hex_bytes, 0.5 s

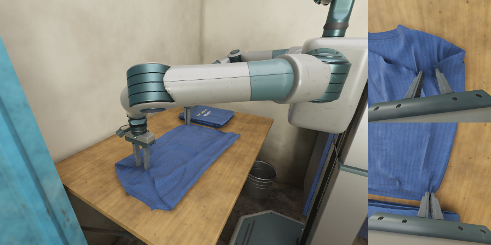R 20 523 1164, 0 100 0, -85 0 52, 6. L -188 521 704, 0 100 0, -85 0 52, 40. Base. Camera 538, 0 41 91, 100 1 0

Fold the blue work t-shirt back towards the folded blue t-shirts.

800800800800800800F0F8097FE7FF800800800B0D800800800
